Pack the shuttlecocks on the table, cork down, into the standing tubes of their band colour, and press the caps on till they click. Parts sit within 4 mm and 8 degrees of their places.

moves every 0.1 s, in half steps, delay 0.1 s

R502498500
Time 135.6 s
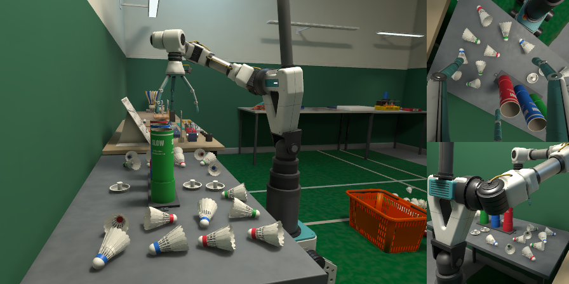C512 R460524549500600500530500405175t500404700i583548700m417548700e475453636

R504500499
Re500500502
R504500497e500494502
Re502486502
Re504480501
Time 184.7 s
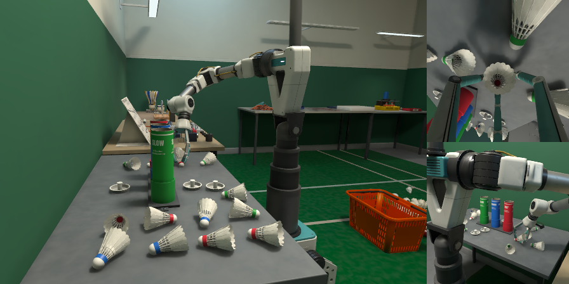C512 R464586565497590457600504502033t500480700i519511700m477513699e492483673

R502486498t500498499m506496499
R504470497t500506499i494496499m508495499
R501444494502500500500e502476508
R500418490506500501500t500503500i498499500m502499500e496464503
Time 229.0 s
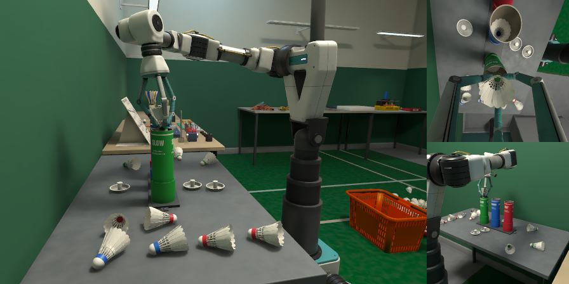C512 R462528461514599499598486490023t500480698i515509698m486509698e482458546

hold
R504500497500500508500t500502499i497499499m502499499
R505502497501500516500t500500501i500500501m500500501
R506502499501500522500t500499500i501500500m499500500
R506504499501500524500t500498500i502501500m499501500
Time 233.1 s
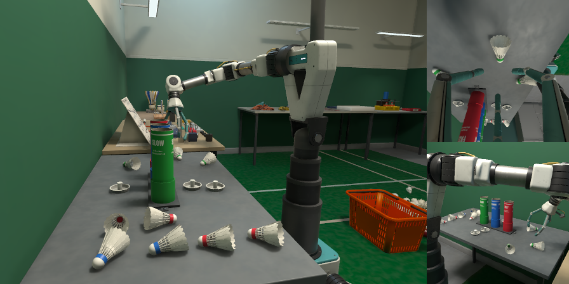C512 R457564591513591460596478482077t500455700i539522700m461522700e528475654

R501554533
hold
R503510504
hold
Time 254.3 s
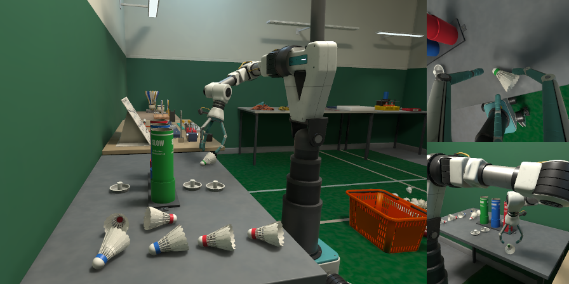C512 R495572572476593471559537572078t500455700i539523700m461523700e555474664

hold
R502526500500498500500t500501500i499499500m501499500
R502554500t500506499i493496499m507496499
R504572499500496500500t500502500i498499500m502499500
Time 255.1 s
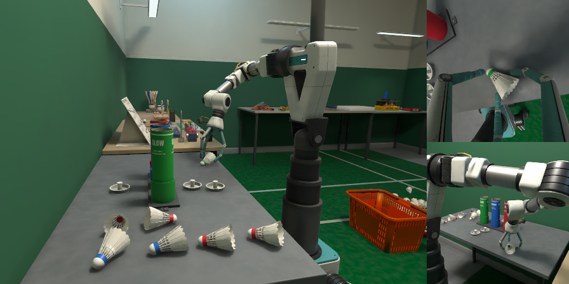C512 R495584572477593471558537573069t500459700i535520699m464520699e549475662

R504508499
hold
hold
R502498498
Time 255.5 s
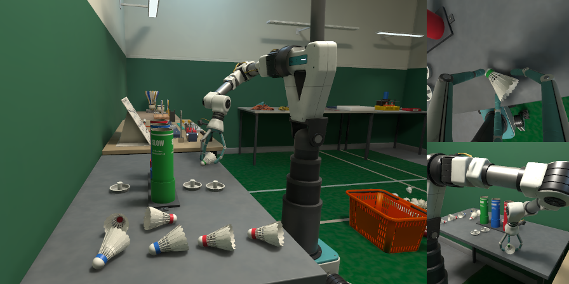C512 R495586572477593471558537573070t500459700i536521699m464521699e548475662

hold
Rt500503499i498499500m502499500
Rt500509499i493496500m507496500
Rt500512500i490494501m510494501
Rt500511500i490494500m510494500
Rt500511500i490494500m510494500
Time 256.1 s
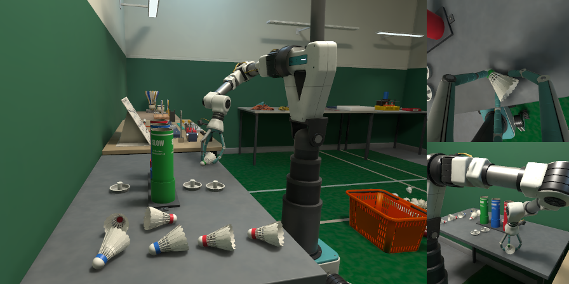C512 R495586572477593471558537573051t500469699i528516700m472516700e547475662

Rt500512500i489494500m511494500
Rt500501500i499499500m501500500
Rt500501499i496498498m504498498
R504498499t500501498i496498497m504498497
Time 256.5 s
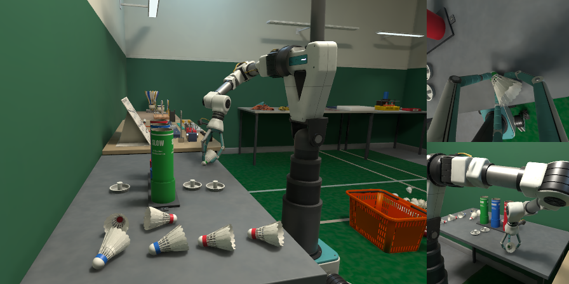C512 R495585572477593471558538573036t500476700i521512700m478512700e548475662

R502482498t500506499i493496498m508496498
R501462494m506497499
R499436484502500500500
R496412472504500497500t500503500i497498500m503498500
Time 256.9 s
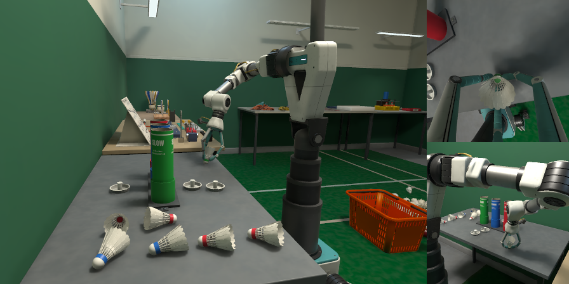C512 R495583572477593471558537573024t500481698i516509698m485509698e549475662

R490392451507500494500t500504500i496498500
R484380434511500492500t500504499m504498499
R479378417512500491500t500502500i497499500m502499500e391486459
R474382403514500489500i498498499e365472442
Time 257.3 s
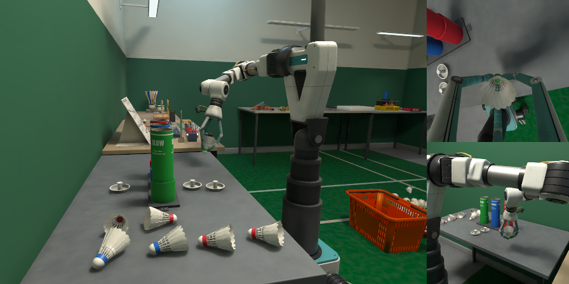C512 R493567565479594474559533574022t500482699i515509699m485509698e545474661

R472386394514500491500i497498499e349458423
R470392388514500489500m503498499e345448404
R469398382514500491500
R467402380512500491500i498498499
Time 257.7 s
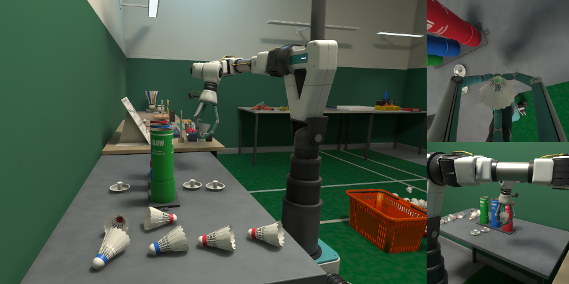C512 R488550549485597481561524576023t500482699i515509699m485509699e522469650

R466406376512500491500m503499499
R468410374512500489500
R467414370512500489500
R464416369512500489500
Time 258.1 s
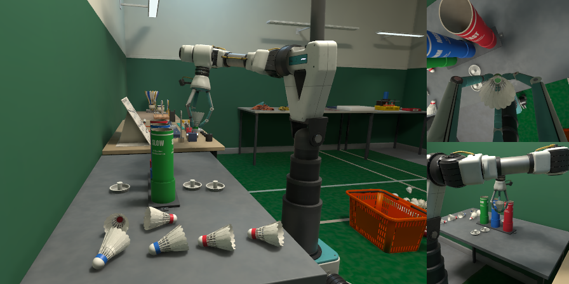C512 R483537531490599488562516577023t500482699i515509698m485509698e501460630

R464420367512500491500e430444351
R466424366512500491500e442448349
R466430364512500491500e453452344
R465436360512500491500e463462340
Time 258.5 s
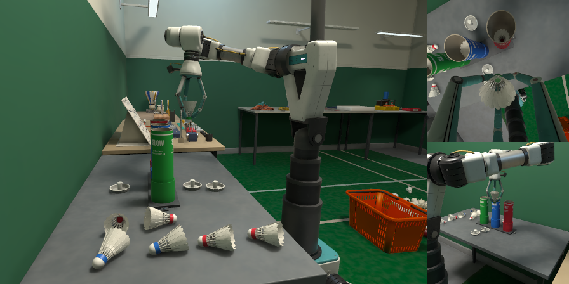C512 R477525512496600495562507578023t500482699i515508698m485509698e488451607

R462444359512500491500e472472336
R460452355512500491500e482478328
R461464353512500491500
R461480353512500491500
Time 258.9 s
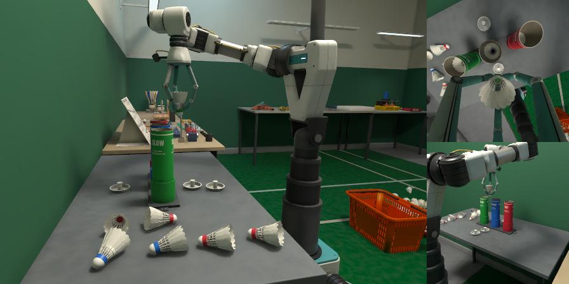C512 R470516491502600502562497578023t500482699i515508698m485509698e483445580

R462504357511500492500t500503499i496499499m502498499
R464524369511500492500m503498499
R472546394509500494500t500504499i495498499m504497499
R479558421507500496500
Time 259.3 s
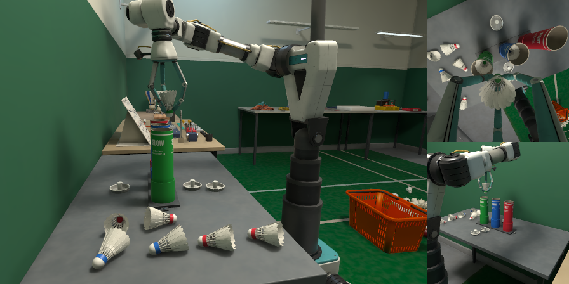C512 R464517470508599509562488578022t500482699i515509698m485509698e483447552

R488560451
R493552475t500502499i497497499m503498499
R498536490i498498499m503499499
hold
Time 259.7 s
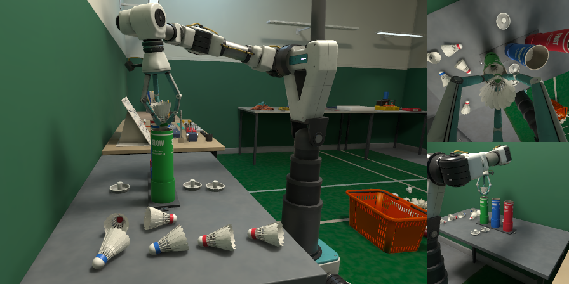C512 R462526462509599512562485577022t500482699i515509699m485509698e486453538

hold
Rt500502500i497498499
hold
hold
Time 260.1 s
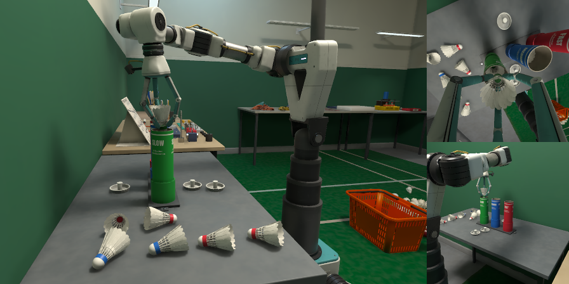C512 R462528462509599511562486577022t500482699i515509699m485509698e485454538

hold
hold
R504498499
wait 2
R504500501493500506500t500501500i498499500m501499500
R504502501488500509500t500499500i500500501m500500501
R505502503482500514500i501501500m499501500
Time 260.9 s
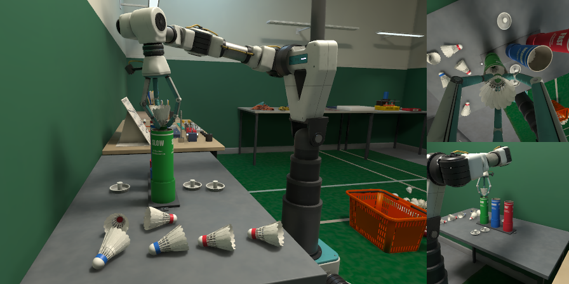C512 R462528461508599511562487577023t500482699i515509699m485509698e485454539

R504502501481500514500t500498500i502501500m499501500
R504502501486500511500t500498500i502501499m498501499
Rt500496500i503502500m496502500
Rt500491500i508505500m491505500
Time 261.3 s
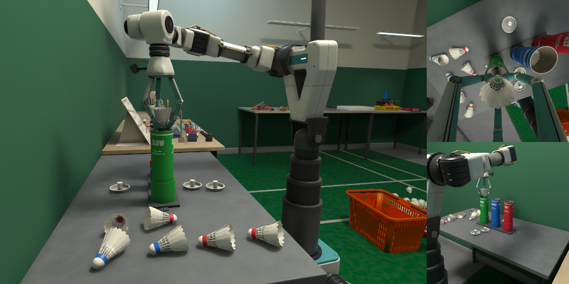C512 R462529461501600502562498578027t500480699i517510699m484510699e483453547

Rt500486500i513507501m487507501
R504496497t500483500i516509500m484509500
R504492497t500484500i515508500m485508500
R504482497
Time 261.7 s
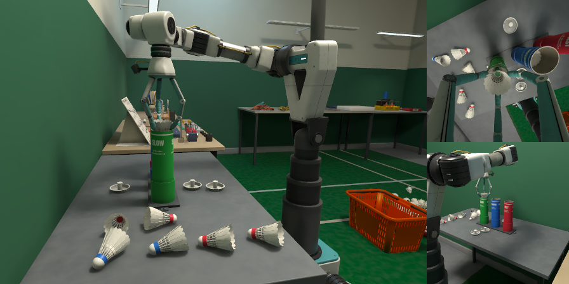C512 R462529461500600500562500578056t500465699i529517699m471517699e483453548

R502468500
R502442500
R502422500
R504430499
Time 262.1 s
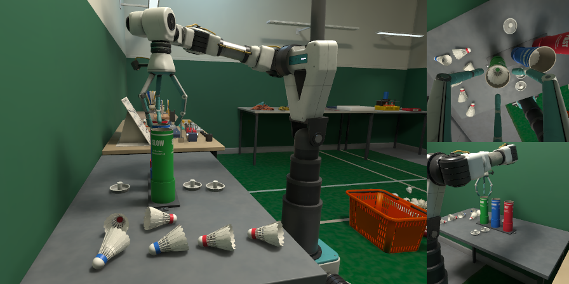C512 R462525461500600500562500578077t500455699i539522699m461522699e483451548

hold
R504480499
hold
hold
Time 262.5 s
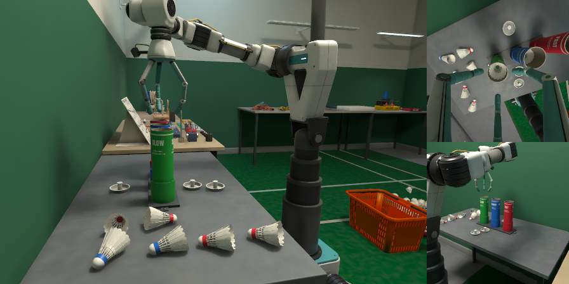C512 R462517461500600500562500578077t500455699i539522699m461522699e484447548

hold
B500501501
B504507509
B510518524
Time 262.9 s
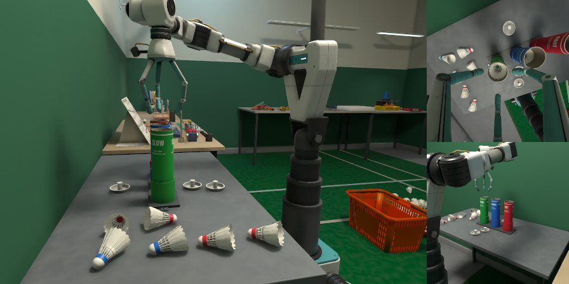C512 R462516461500600500562500578077t500455699i539522699m461522699e484447547

B516532541
B520544555
B524551565
B525554569
